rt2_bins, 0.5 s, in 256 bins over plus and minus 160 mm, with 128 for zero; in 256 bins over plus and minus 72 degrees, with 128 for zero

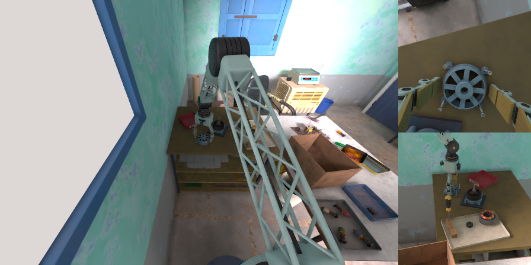R 921 186 31, 1 0 -100, 39 92 0, 124. Base. Camera 64 211 837, 75 1 -66, 1 -100 0

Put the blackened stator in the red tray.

0 128 127 138 128 128 128 62 128 128 128
